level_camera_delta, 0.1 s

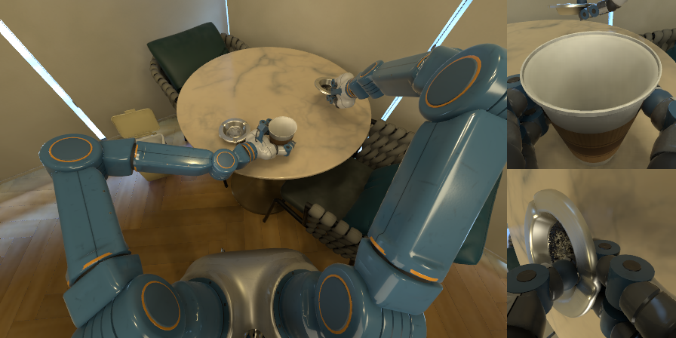R 292 493 631, -12 74 66, 14 68 -72, 0, tips 0 -15 114, 16 2 116, -17 1 116. L 82 507 450, 76 18 63, 64 0 -77, 70, tips 0 48 116, 15 -46 117, -15 -43 118. Camera 1330, 0 84 54, 100 0 0

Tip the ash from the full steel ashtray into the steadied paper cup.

R500499500501500500500t500514491i499488492m502487490 L500500500500500500485t500497500i500503500m500501500
